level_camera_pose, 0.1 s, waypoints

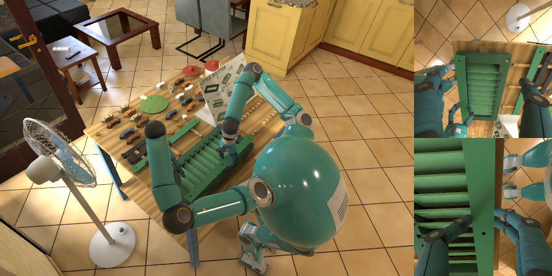R 94 1029 786, -1 100 0, 76 1 -65, 34, tips 0 -26 145, 12 25 146, -12 25 146. L -161 878 636, 7 99 7, -75 1 66, 126, tips 0 75 145, 12 -74 147, -12 -74 147. Base. Camera 1122, 0 74 67, 100 0 0
R524757447499600500576501435034t500500500i500500500m500500500 L460719409507599507425501566126t500500500i500500500m500500500 B500500500

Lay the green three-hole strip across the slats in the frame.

R525758446499600499575500434019t500526490i500480494m500479493 L460720409507600507425501566126
